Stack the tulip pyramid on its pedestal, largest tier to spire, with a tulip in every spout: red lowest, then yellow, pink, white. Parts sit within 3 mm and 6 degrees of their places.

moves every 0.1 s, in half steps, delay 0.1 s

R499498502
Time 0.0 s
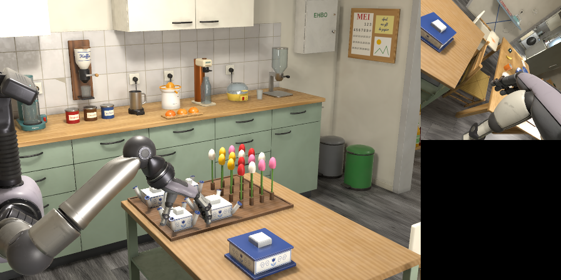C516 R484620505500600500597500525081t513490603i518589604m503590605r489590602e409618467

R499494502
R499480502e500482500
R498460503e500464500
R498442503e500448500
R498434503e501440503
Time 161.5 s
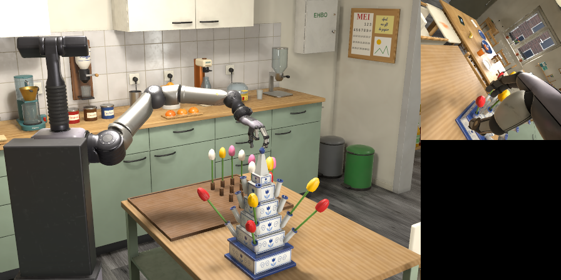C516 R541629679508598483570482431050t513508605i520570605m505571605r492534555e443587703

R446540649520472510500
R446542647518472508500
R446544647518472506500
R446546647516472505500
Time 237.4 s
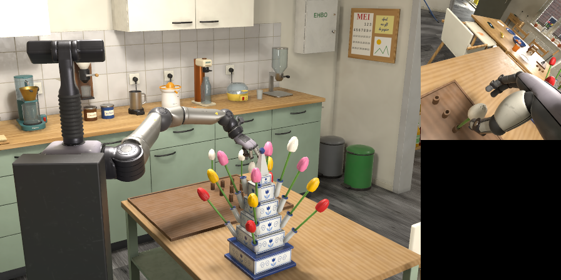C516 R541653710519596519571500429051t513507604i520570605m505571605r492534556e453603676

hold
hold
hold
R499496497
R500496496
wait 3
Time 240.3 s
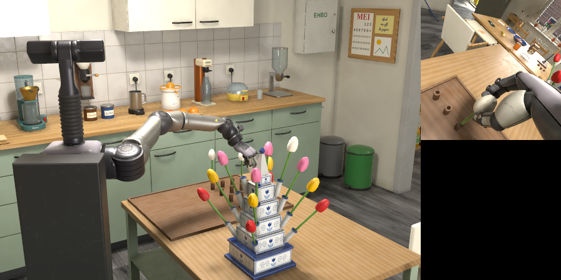C516 R541659710519596519571500429024t513518605i521554606m505556605r492534552e452605677

R499400469498502499500
R502388434495504501500
R501382401492506502500r500500499
R497382375489508503500t501507499
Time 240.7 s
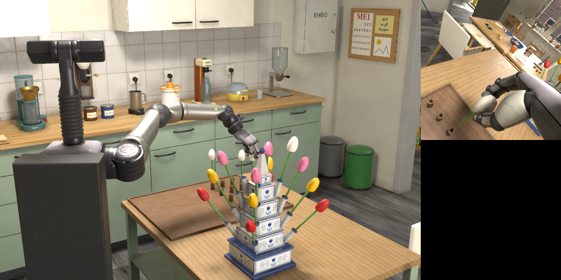C516 R542643704519597517570499428024t513518605i521554606m505556606r492535551e450594674

R492384365486510504500i499496499
R488390360484510504500
R484394358484510504500r500501499e471440467
R483398355484510504500
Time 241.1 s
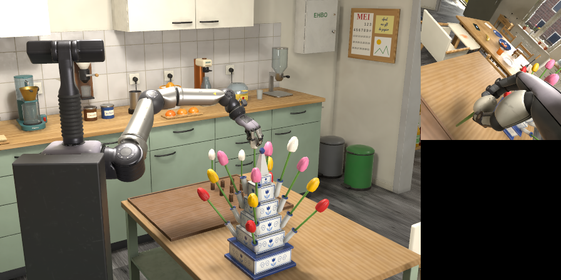C516 R541625682518598509566495425024t513518605i520554605m505556605r492535550e445582668

R484400354484510504500
R487402353484508504500
R495404351485506502500
R503406350486504504500
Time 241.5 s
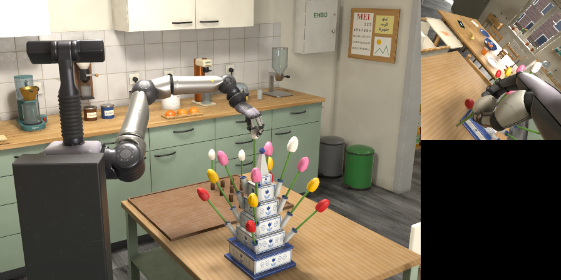C516 R539609658516599500563489423024t513518605i520554605m505556605r492536550e442573661

R511412356489504503500
R520422365
R526436385496502500500
R527456411
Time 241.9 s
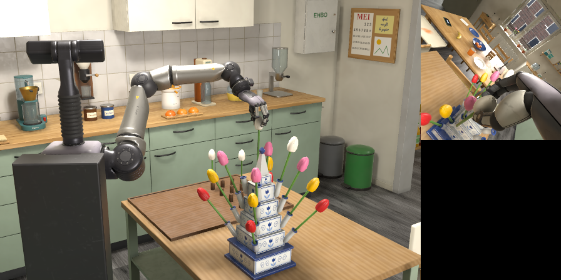C516 R541595635515599494562486423024t513518605i520554605m505556605r492536550e445566652

R520474440
R510486467
R504494486
hold
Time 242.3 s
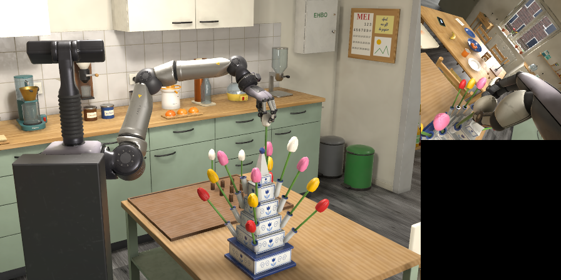C516 R545591625515599493561486422024t513518605i520554605m505556605r492536550e448564648

R498498499
hold
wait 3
R496500502
hold
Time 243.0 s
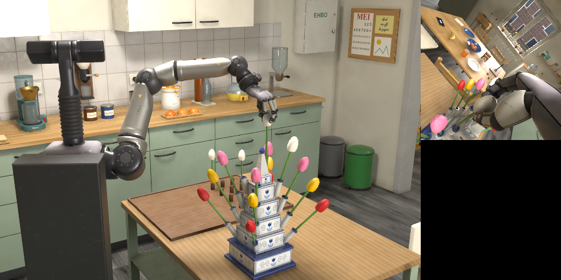C516 R545591625515599493561485422024t513518605i520554605m505556605r492536550e449564648

hold
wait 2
R498500499501500503500
R499502497499502506500
R499512495
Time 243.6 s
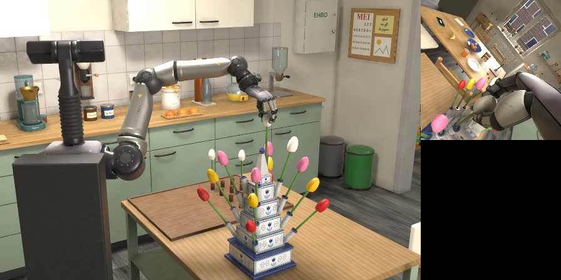C516 R545591625514599493561486422024t513518605i520554605m505556605r492536550e449564648

R498522492
R496534491
R493538491
R493542491
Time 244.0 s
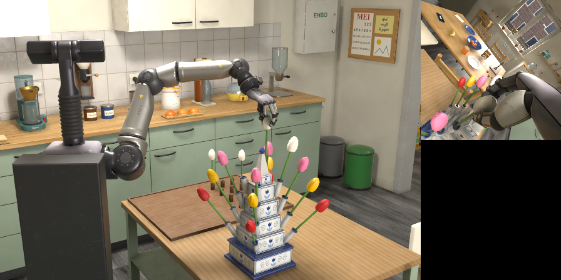C516 R545595624512599492561486422024t513518605i520554605m505556605r492536550e449564649

R494540490
R494534490
R495526492
R496516495
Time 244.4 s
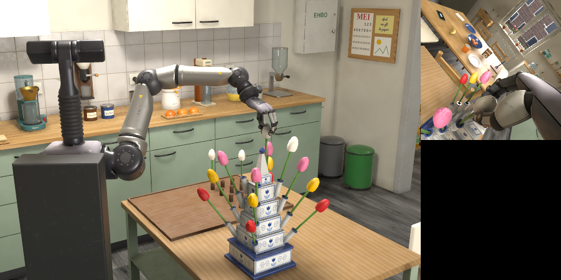C516 R545601622512599492561486422024t513518605i520554605m505556605r492536550e448565650

Rt500508498i500497499
hold
hold
R498502499
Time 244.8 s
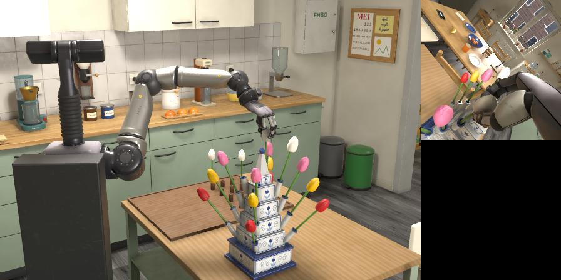C516 R544603622512599492561486422024t513519605i521554605m505556605r492536550e448565650

hold
Rt500504500i499498500m500498500
R498500499t500500501i499500500m500500501
R498498499t500498500i500502500m500502500
Rt500498500i500503500m500503500
R499486502t500497499i501504500m500504499
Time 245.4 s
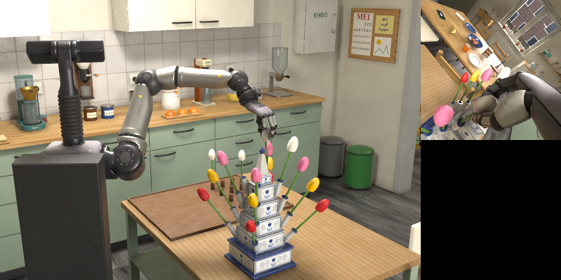C516 R544603622512599492561486422027t513517605i520555605m505557606r492536550e448565650

R499468506t500493500i500511500m500509500r500499501
R499452513t500491500i500514500m500512500r500499503
R499446521t500494500r500499504
R501458545r500499504
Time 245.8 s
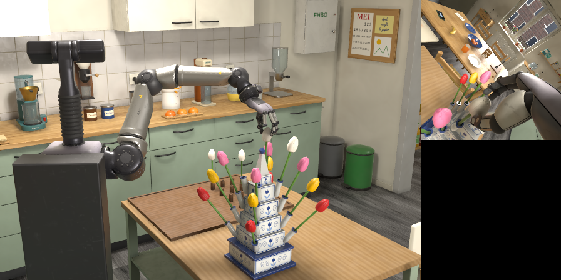C516 R545598623512599492561486422045t513510605i521567606m505568606r492535551e449565649

R502480583
R499508620503496499500i499501500r500500502
R498528645508490498500
R494544655513484494500
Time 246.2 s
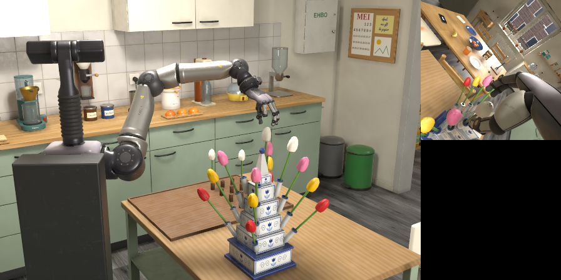C516 R545595634512599493561487422050t513508605i520571606m505571606r492534555e450567652

R492552655518480492500
R488558653521476492500
R488560653524474491500
R486564652525472489500
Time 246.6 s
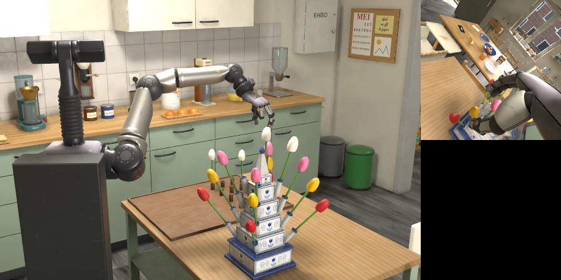C516 R545604663517599504570491429050t513508604i520571606m505571606r492534555e446573660

R486566650528470489500
R484568649528468489500
R483570646530468488500
R483572646530468488500
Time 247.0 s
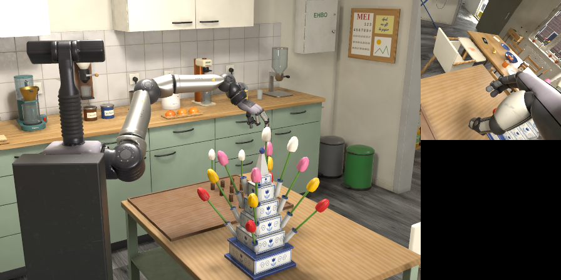C516 R543615688520596521580496441050t513508604i520571606m505571606r492534555e444577664

R482576645530468488500
R480578644530468488500
R479580641531470491500
R477582640529472490500
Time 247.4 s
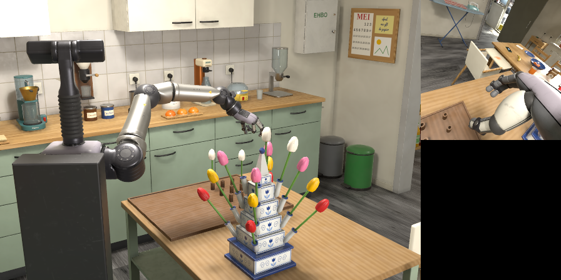C516 R540628713521589540590499456050t513508604i520571606m505571606r492534555e444583669

R477584637528474491500
R476584627524478491500
R474582615520482493500
R474574594514486496500
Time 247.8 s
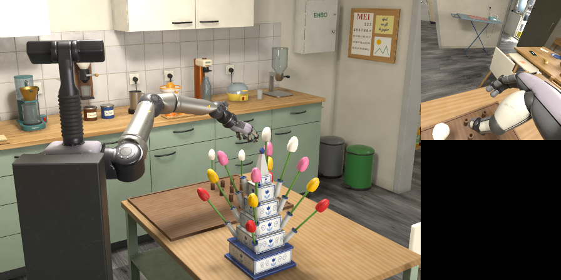C516 R537641736518581555595500468050t513508604i520571606m505571606r492534555e446594674

R479564571
R482548545
R488532523
R494516510501500498500
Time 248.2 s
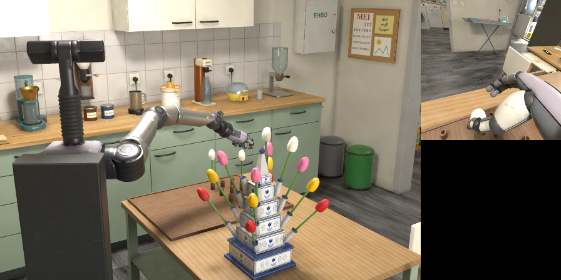C516 R533652748516579560596501473050t513508604i520571606m505571606r492534555e448604677

hold
hold
hold
hold
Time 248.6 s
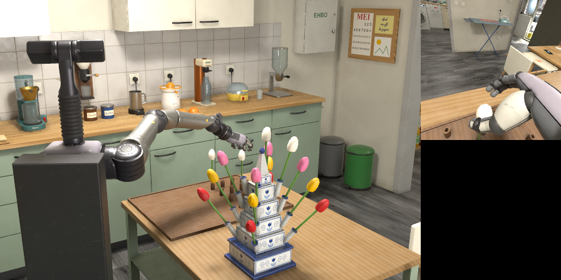C516 R533653749517578560596500473050t513508604i520571606m505571606r492534555e448605678

hold
R498496496
R499496495
R499496495
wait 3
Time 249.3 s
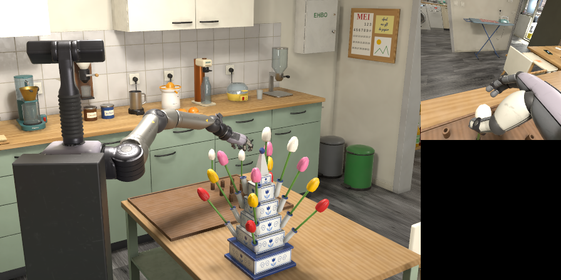C516 R533653748517578560596500473050t513508604i520571606m505571606r492534555e448605678

R499512497t499505500i500496500m500495500
R499528497
R499538497t500505500i500496500m500494500
R501538498t500504500i500495500m500494500
R498530499t500504500i500495500m500494500
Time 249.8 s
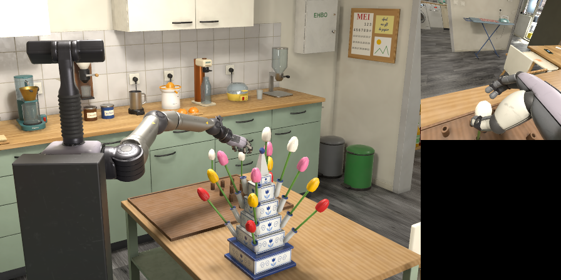C516 R533657748517578560596500473042t512512605i520567606m505566606r492534555e449607678

R499524497t500504500i500495500m500494500
R497514498t500504500i500495500m500494500
Rt500504500i500494500m500494500
Rt500504500i500494500m500494500
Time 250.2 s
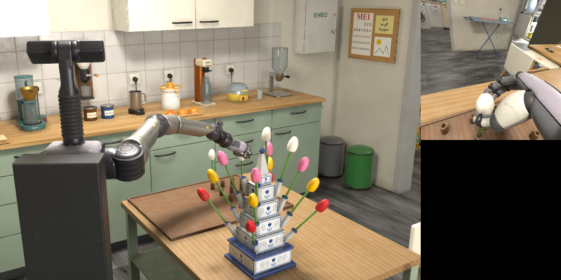C516 R534662748517578560596500473031t513517605i520561606m505559606r492534555e449610678

Rt500499500i500494500m500499500
Rt500499500i500494500m500500499
Ri500494500m500500499
hold
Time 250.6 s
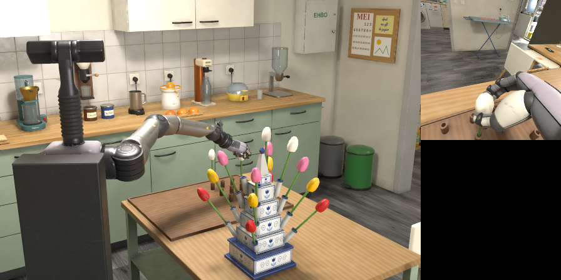C516 R533662748517578560596500473027t513516605i520554606m505557606r492534555e449610678

Rt500507499i500498499m500496499
Rt500508499r500500498
Ri500498499
R498486499r500500497
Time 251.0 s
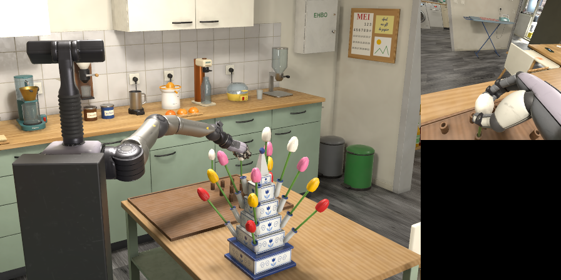C516 R533662748517578560596500473025t513517605i520553606m506555605r492534555e449610678

R499464497
R499440497r500500498
R500420493500502500500
R508412475502510501500
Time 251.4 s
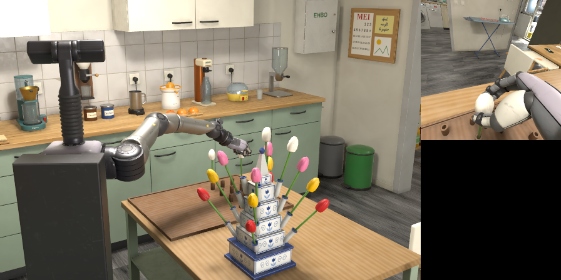C516 R534656748517578560596500473025t513517605i520553606m506555605r492534552e449606678

R521410445502522501500
R532412410504534500500
R540418382504542500500
R538422365504546500500e468454488
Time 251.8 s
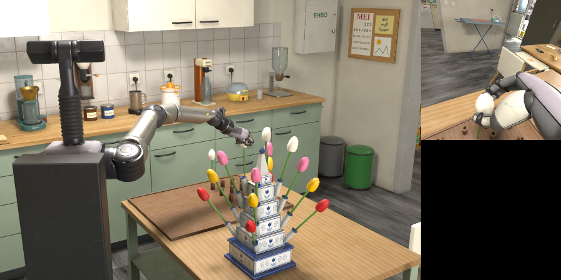C516 R537644741522578559593501464025t513517605i520553606m506555605r492534551e447599676

R535426355504550500500t501507499i499497499
R528426351506554501500m500496499r500501499
R522428350505556503500t501508499i499496499
R514426348505558503500
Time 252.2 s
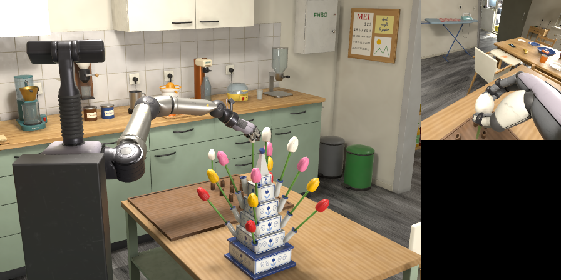C516 R544631716539576552578503437024t513517605i520553606m506555605r492535551e440590673

R507426346505558503500r500500499
R500426347505558503500
R493426347507558504500
R486426347507558504500
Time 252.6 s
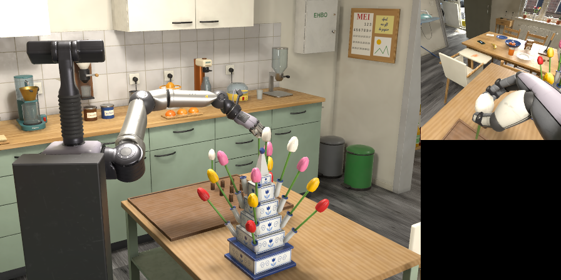C516 R546620694551576542557507418024t513517605i520553606m506555605r492535550e438586672

R479426351507556504500
R475426350507556504500
R469426352507554504500
R465426351506552506500
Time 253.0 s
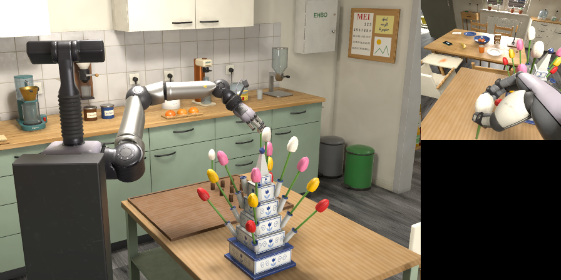C516 R544609669560575528529512405024t513517605i520553606m506555605r492535550e436582669

R459426353506550506500
R455428352506548506500
R453432351508546507500
R452436350508544507500
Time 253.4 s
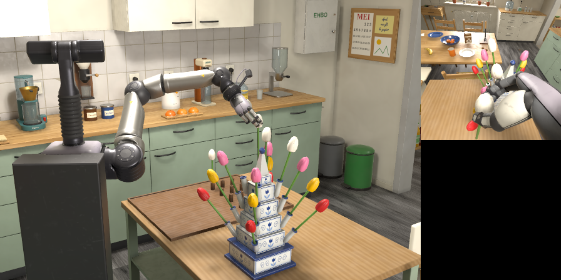C516 R538596642563577512498517401024t513517605i520553606m506555605r492535550e436575663

R453440349506542506500
R454448347507538504500
R457456344507534504500e527466462
R464470341507532504500
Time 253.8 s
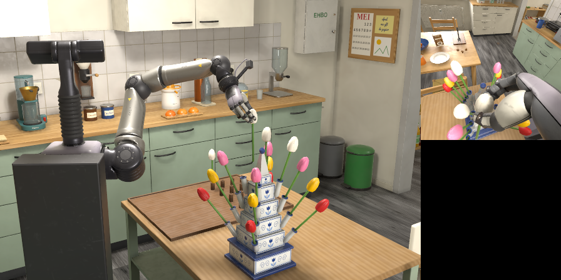C516 R530586617562578501475521405024t513517605i520553606m506555605r492535550e439569657

R477484340506530506500
R493502347504526505500t500507499i500497499
R510520362502520504500
R520530388501514503500
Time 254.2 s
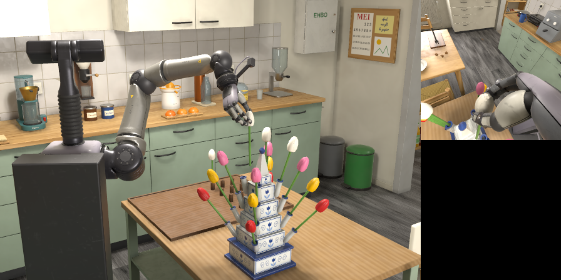C516 R527584591559580494460523412024t513517605i520553606m506555605r492535550e447563649

R523534418502508501500i499497499
R519528448
R512520472t500506499
hold
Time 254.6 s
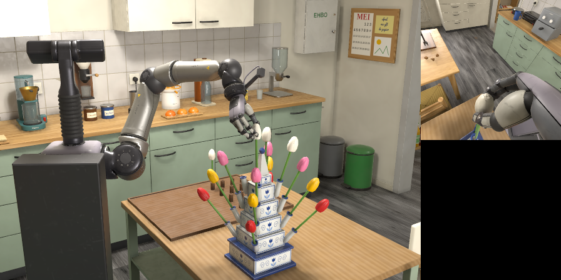C516 R531589577558581492455524414024t513517605i520553605m506555605r492535550e454562643

Rr500500501
R499500502i500498500m499497499
hold
hold
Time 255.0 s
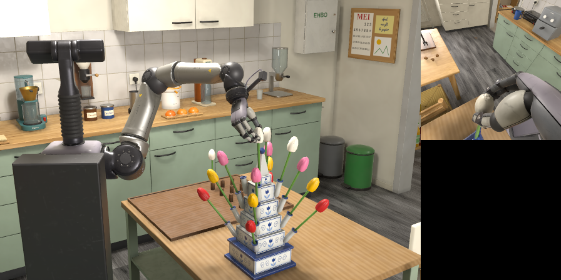C516 R532591576558581492455524414025t513517605i520553606m505555605r492535550e454562643

hold
hold
R496498502
R497498505
hold
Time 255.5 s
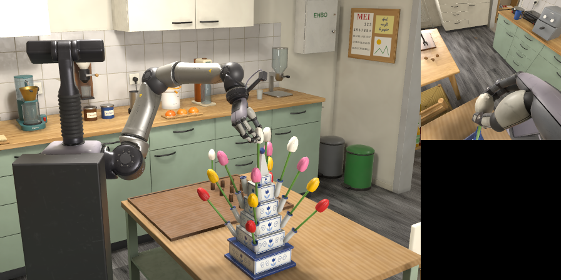C516 R532591577558581492455524414024t513517605i520553606m505555605r492535551e454562643

hold
R497500501
hold
hold
R494502499499500497500
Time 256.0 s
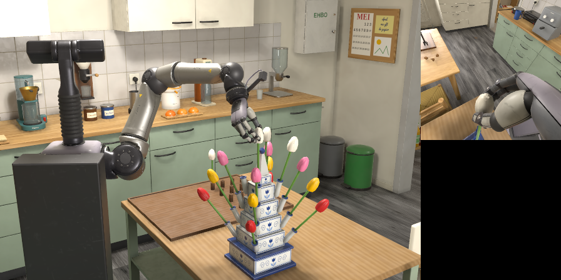C516 R532591577558581492455524414024t513517605i520553606m505555605r492535551e454562643

R491506499500502496500
R492514502
R495522504
R499532509
